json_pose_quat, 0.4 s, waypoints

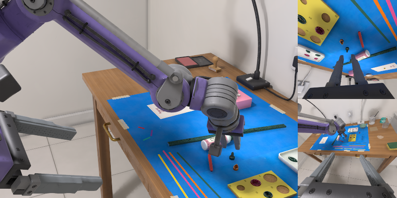R 442 -48 1052, 35 76 -54, 76 -57 -31, 80. L 596 409 812, 9 56 -83, -99 0 -11, 23. Camera 670 -362 1339, -33 82 -47, 93 37 0
{"right": {"position": [0.442, -0.048, 1.052], "rotation": [0.329, -0.815, -0.327, -0.347], "gripper": 0.080}, "left": {"position": [0.596, 0.409, 0.812], "rotation": [0.243, -0.687, 0.664, 0.167], "gripper": 0.023}}

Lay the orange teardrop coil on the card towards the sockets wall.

{"left": {"position": [0.616, 0.384, 0.805], "rotation": [0.231, -0.644, 0.698, 0.209]}}
